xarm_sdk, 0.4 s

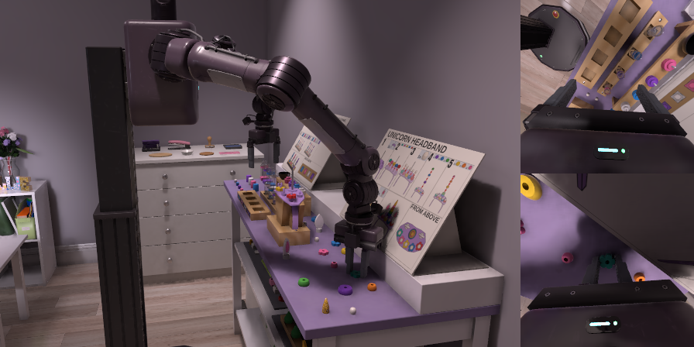R 500 -362 14, 0 0 -100, 66 -75 0, 27. L 384 218 182, -1 0 -100, 86 51 0, 110. Base. Camera 57 -1337 514, 19 95 -23, 98 -20 -1
right.set_servo_cartesian([500.2, -362.1, 14.2, -179.9, -0.1, 41.2])
right.set_gripper_position(210)
left.set_servo_cartesian([384.4, 217.6, 181.7, -179.7, -0.2, 120.6])
left.set_gripper_position(850)
base.move(0.0, 0.0, 0.0)

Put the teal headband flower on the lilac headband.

right.set_servo_cartesian([500.0, -362.2, 41.2, -180.0, -0.1, 41.2])
right.set_gripper_position(1)
left.set_servo_cartesian([384.3, 217.6, 181.8, -179.8, -0.2, 120.6])
base.move(0.0, -0.2, 0.0)
